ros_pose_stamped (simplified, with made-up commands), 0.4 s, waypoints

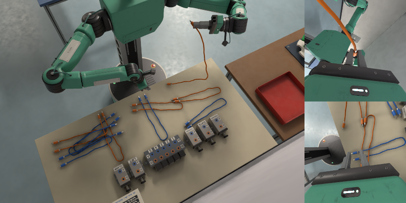R 453 -110 182, 6 38 -92, 99 -16 0, 28. L 424 179 510, -49 -87 -5, 23 -19 95, 13. Base. Camera 1057 -387 1389, -38 19 -91, 46 89 -1
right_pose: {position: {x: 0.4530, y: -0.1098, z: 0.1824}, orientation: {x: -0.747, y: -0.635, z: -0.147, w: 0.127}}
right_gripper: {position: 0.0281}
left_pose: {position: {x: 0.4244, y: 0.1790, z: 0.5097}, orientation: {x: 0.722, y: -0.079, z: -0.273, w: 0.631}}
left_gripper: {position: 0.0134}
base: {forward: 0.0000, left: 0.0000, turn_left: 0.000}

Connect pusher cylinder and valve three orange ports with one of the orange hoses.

right_pose: {position: {x: 0.4531, y: -0.1100, z: 0.1823}, orientation: {x: -0.747, y: -0.636, z: -0.146, w: 0.127}}
left_pose: {position: {x: 0.4450, y: 0.2941, z: 0.4061}, orientation: {x: 0.819, y: -0.249, z: -0.244, w: 0.456}}
left_gripper: {position: 0.0000}
base: {forward: -0.0001, left: 0.0001, turn_left: 0.000}
